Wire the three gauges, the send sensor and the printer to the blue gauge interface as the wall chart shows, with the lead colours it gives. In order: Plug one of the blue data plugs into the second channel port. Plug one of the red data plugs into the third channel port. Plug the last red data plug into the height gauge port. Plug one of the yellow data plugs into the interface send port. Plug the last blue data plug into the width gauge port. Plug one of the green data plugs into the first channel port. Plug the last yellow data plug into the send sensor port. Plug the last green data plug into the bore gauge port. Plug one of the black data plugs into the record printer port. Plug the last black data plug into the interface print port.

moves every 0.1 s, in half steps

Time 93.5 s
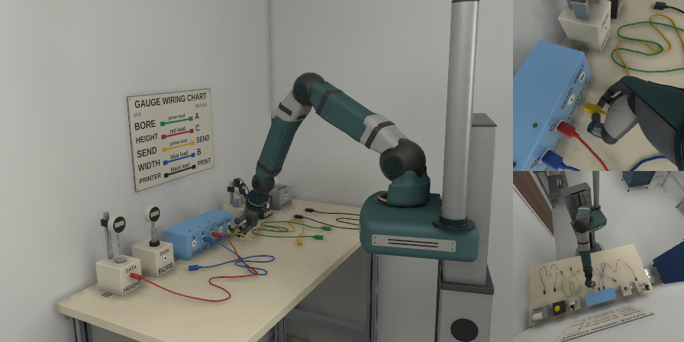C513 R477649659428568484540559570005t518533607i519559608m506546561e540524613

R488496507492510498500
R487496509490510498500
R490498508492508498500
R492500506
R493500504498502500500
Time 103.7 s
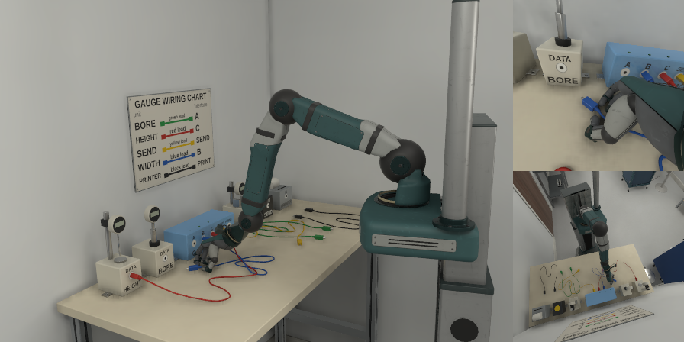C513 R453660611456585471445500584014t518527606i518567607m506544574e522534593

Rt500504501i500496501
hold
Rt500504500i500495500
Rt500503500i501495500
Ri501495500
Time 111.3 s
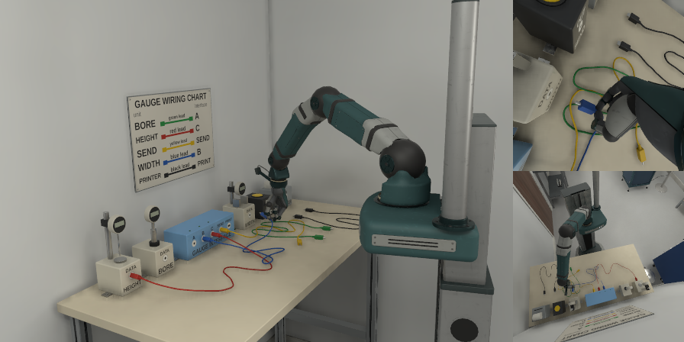C513 R508649694450580467560559553000t515540607i519554608m507545563e555535632

R465526526502482500500t505514491i503487491
R470518521502488500500t505517489i503485489
R478510515502494500500i503484489
R488504507i503485489
R495500503t505513492i503488492
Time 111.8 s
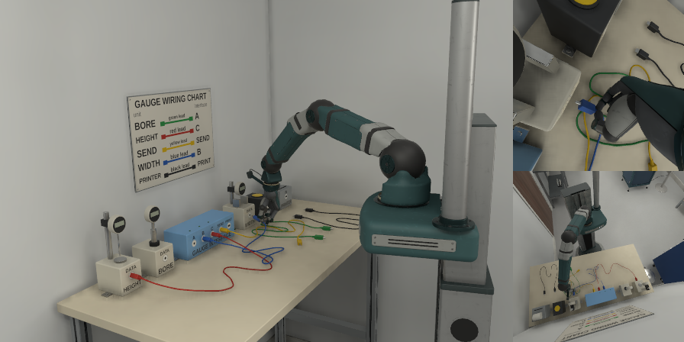C513 R503652698453581464556559558000t515540606i519553608m507545563e552545635

Rt504511494i502490494
hold
hold
R495500503502500500500
R492500506503500503500
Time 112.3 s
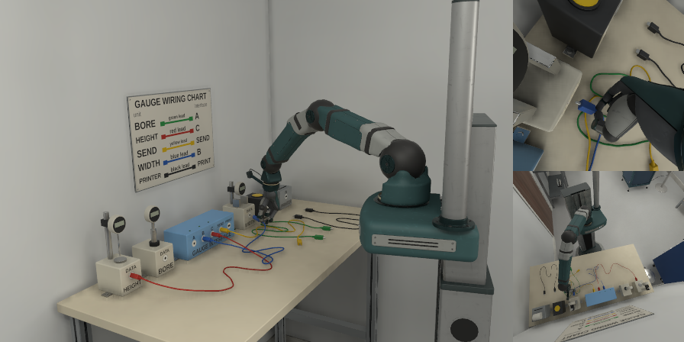C513 R502652699453581464556559559000t515540607i519553608m507545562e552545634

R490500506503500503500
R493500504
R493500504
R493500504500498500500
R495498505
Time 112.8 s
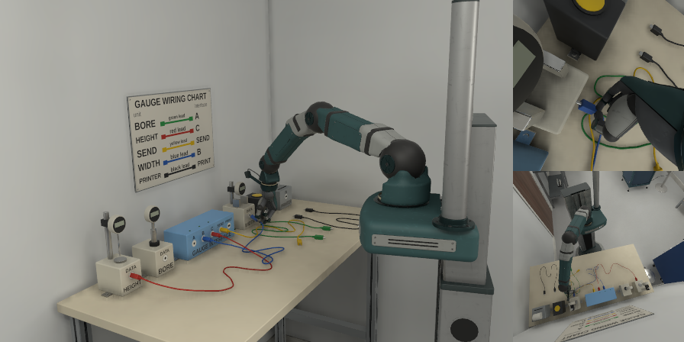C513 R500653700453581465555558560000t515540607i519554608m507545562e551546635

R495496505
Rt505514492i503487492
Rt505516490i503485490
Rt506518488i504483488
Rt506520486i504481486
R497494503t507522483i505479483
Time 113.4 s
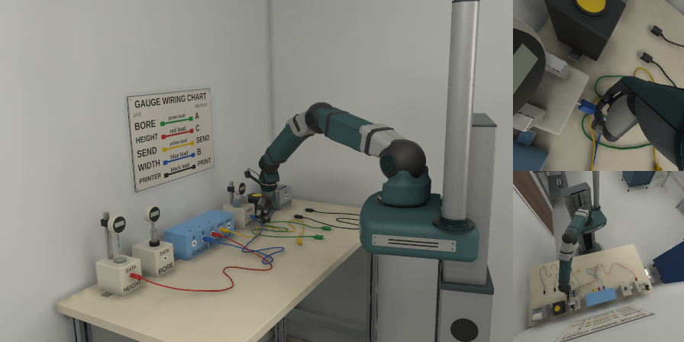C513 R500652700453581465555558560000t514540607i519554609m507545562e551547635

R497482503
R497470505
R494474507t507521484i505480484
R492486508
R489494510
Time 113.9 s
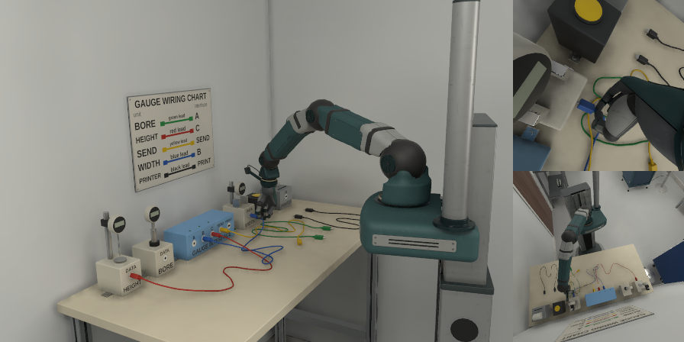C513 R500649700453581465555558560000t514541607i519554609m507545562e551545634

R487494511
R484494513t507522483i505479483
R482494514
R484496513
R484494513
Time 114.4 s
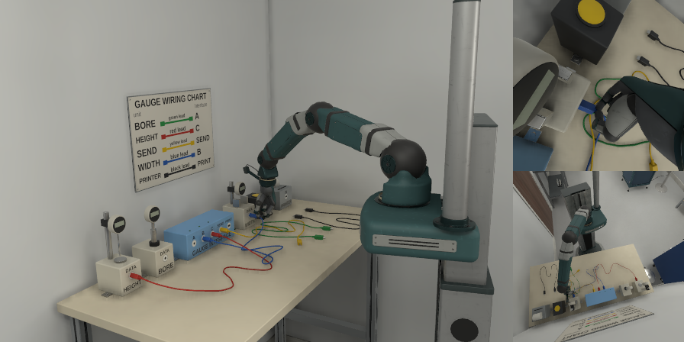C513 R499648701453581464555559559000t514541607i519554609m507545562e551547635

hold
R485498511
hold
R485498511502498500500
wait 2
R490498508
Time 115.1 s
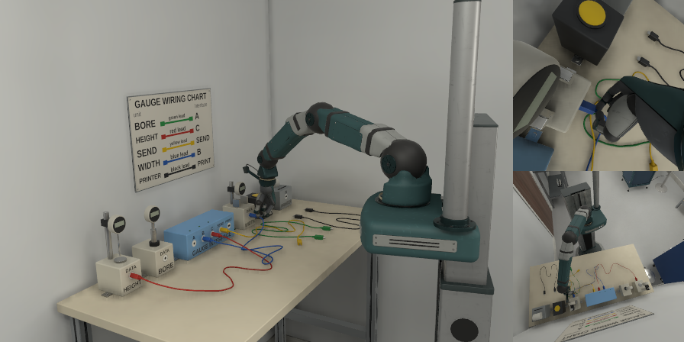C513 R499648702453581464555559560000t513541607i519554609m507545562e551547635

R493498504
R498498501502500500500
R500498498
R500498498
R500500498
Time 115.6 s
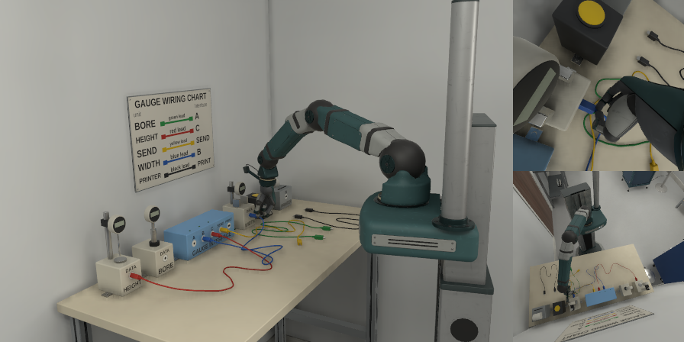C513 R499648701452581465555558560000t513541607i519554609m507545562e551545634

hold
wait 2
R502500499
hold
hold
R500498500
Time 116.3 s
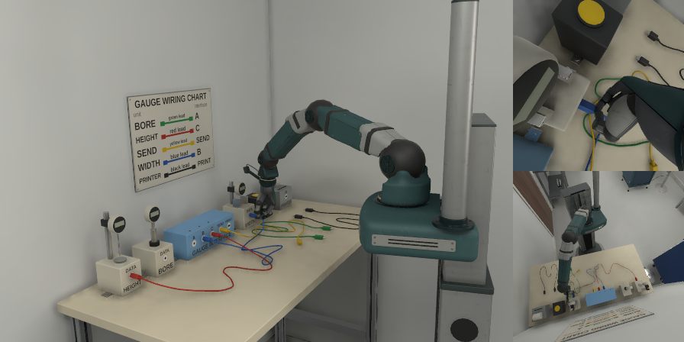C513 R499648701453581465555558560000t513541607i519554609m507545562e551545634

R498498501t508522484
Rt506515489i503485489m500499503
Rt505502497i501498496m500499506
Rt504492500i499507499m499499510
Rt504490500i498509499m499500509
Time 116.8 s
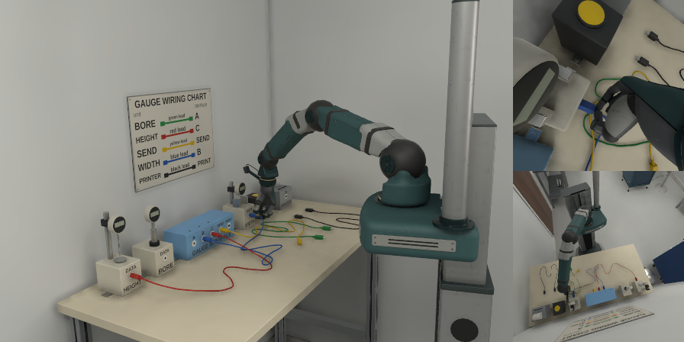C513 R499648701452581465555558560000t517537606i519557607m506543570e551545634

Rt503490501i498509500
Rt501495500i499504500m500500502
hold
R500498500i500499500
R505492503t500501500
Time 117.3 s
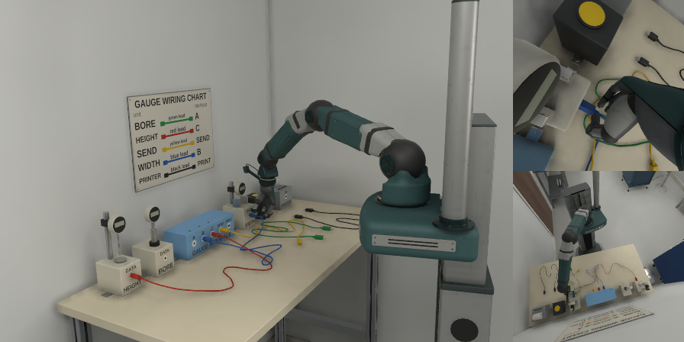C513 R499648701452581465555558560008t518530606i518563607m506543574e551545634

R511484507500502500500
R519474507500504500500
R528466505500506500500
R541462494500506500500
R552466482500506500500
